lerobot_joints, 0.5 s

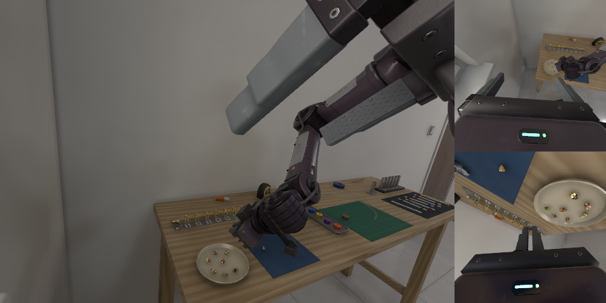R joints 18 50 -70 99 19 -97 83, 397 -353 83, 20 -72 -66, 70 58 -41, 8. L joints 64 40 -54 114 -67 -10 -102, 495 -24 414, 30 -68 -67, -94 -32 -9, 110. Torso joints 902. Camera 601 123 425, -30 -93 -23, -95 28 11
{"right_j1.pos": 18.5, "right_j2.pos": 49.7, "right_j3.pos": -69.6, "right_j4.pos": 99.5, "right_j5.pos": 19.2, "right_j6.pos": -96.8, "right_j7.pos": 83.0, "right_grip.pos": 7, "left_j1.pos": 64.5, "left_j2.pos": 39.6, "left_j3.pos": -53.9, "left_j4.pos": 114.1, "left_j5.pos": -66.5, "left_j6.pos": -10.1, "left_j7.pos": -102.1, "left_grip.pos": 100, "t1.pos": 901.6}

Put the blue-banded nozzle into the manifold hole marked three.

{"right_j1.pos": 11.1, "right_j2.pos": 59.0, "right_j3.pos": -59.8, "right_j4.pos": 106.1, "right_j5.pos": 5.4, "right_j6.pos": -87.0, "right_j7.pos": 56.3, "right_grip.pos": 0, "left_j1.pos": 64.5, "left_j2.pos": 39.6, "left_j3.pos": -53.9, "left_j4.pos": 114.1, "left_j5.pos": -66.5, "left_j6.pos": -10.1, "left_j7.pos": -102.2, "left_grip.pos": 100, "t1.pos": 901.6}
